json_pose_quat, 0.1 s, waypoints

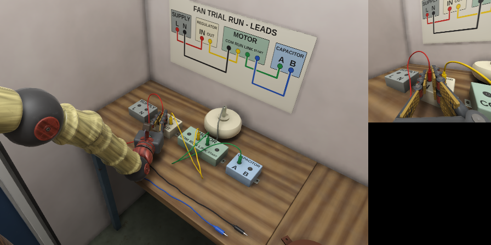R 787 226 885, 84 54 -4, 54 -84 1, 10. Base. Camera 264 -442 1597, 52 54 -66, 73 -69 1
{"arm": {"position": [0.787, 0.226, 0.885], "rotation": [0.192, -0.692, -0.207, -0.664], "gripper": 0.010}, "base": [0.000, 0.000, 0.000]}

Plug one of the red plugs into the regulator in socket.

{"arm": {"position": [0.787, 0.225, 0.885], "rotation": [0.190, -0.697, -0.208, -0.660], "gripper": 0.022}, "base": [0.000, 0.000, 0.001]}
